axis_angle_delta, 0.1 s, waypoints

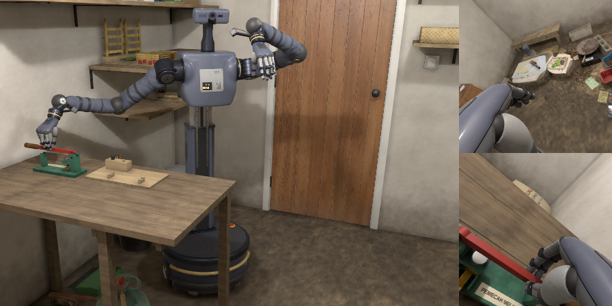R 133 -790 916, 0 0 -100, 76 -64 0, 7, tips 15 35 124, 23 57 125, 5 57 126, -10 43 56, -22 41 51. L 560 68 1280, 0 0 -100, -100 0 0, 96, tips 15 12 123, 21 -106 124, 4 -106 125, -13 -107 122, -28 -104 102. Base. Camera 2286 -678 1522, -90 32 -30, 33 94 2

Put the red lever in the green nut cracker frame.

right position: 0.0 0.0 -0.4; rotation: -0.18 0.75 -0.64 0.2; gripper: 0.0; thumb: 0.1 1.6 -0.5; index: -0.1 -0.7 -0.2; middle: 0.0 -1.1 -0.5; ring: 0.0 0.0 0.0; little: 0.1 -0.1 0.1
left position: 0.1 0.0 0.0
base: 0.0 0.0 0.0
